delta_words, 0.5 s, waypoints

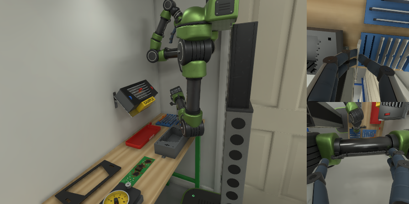R 194 -42 1222, 0 100 0, -92 0 40, 126, tips 0 -75 146, 12 74 147, -12 74 147. L 174 519 1159, 1 100 0, 50 -1 86, 0, tips 0 7 144, 12 -7 146, -12 -7 146. Base. Camera 1471, -2 31 95, 100 7 0

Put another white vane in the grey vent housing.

R left 1 near 1 L left 68 near 120 tipnear 2 tipright 2 open 1t500485493i500512494m500512494 B500500500
